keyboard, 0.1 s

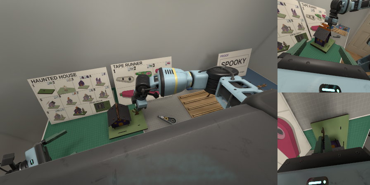R -5 534 324, -12 99 -3, 26 1 -97, 7. L -302 463 110, 72 14 68, 69 1 -73, 109. Base. Camera 623, 0 76 65, 100 0 0

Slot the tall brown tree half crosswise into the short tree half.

R> d2 r17 w1
